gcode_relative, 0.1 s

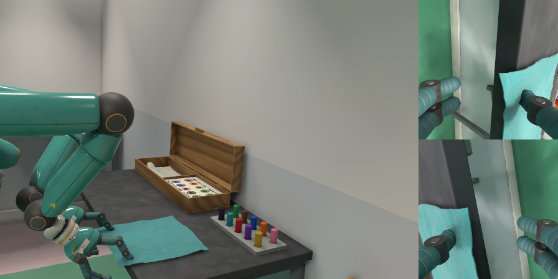R 404 -201 -16, 73 -13 -67, -65 13 -75, 60, tips 0 -40 146, 12 38 147, -12 38 147. L 407 -21 -18, 79 -1 -62, 62 0 79, 59, tips 0 39 145, 12 -37 146, -12 -37 147. Base. Camera 149 -1077 508, 49 85 -19, 87 -49 6

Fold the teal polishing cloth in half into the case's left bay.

T1 G91 G1 X0.4 Y0.3 Z2.2 A0.0 B0.0 C0.0 S49.3
T1 M100 (thumb) 0.0 -2.0 0.0
T1 M100 (index) 0.0 -8.0 0.0
T1 M100 (middle) 0.0 -8.0 0.0
T2 G91 G1 X0.1 Y0.0 Z3.0 A0.0 B0.0 C0.0 S47.1
T2 M100 (thumb) 0.0 3.9 0.0
T2 M100 (index) 0.0 8.0 0.0
T2 M100 (middle) 0.0 8.0 0.0
